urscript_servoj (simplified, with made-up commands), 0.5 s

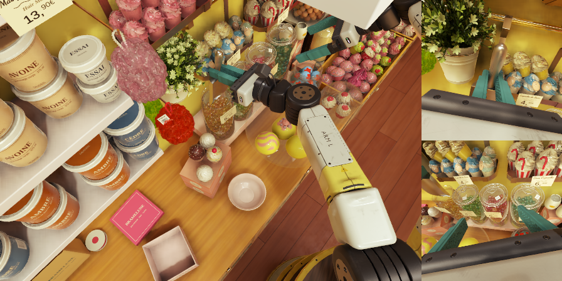R joints 52 15 -13 74 47 67 -79, 510 -638 358, 75 2 -67, 3 -100 0, 110. L joints -59 51 -5 58 -88 41 92, 706 -433 378, 96 -23 -18, -25 -97 -5, 17. Camera 448 10 934, 28 -38 -88, -89 -44 -9
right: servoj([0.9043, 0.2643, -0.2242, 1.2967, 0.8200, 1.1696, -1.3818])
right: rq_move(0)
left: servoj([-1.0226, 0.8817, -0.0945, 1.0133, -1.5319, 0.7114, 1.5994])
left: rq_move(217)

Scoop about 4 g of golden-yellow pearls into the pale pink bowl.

right: servoj([0.9038, 0.2649, -0.2241, 1.2968, 0.8200, 1.1682, -1.3816])
left: servoj([-1.1402, 0.8238, -0.2602, 1.3150, -1.9780, 0.7730, 2.2961])
left: rq_move(254)
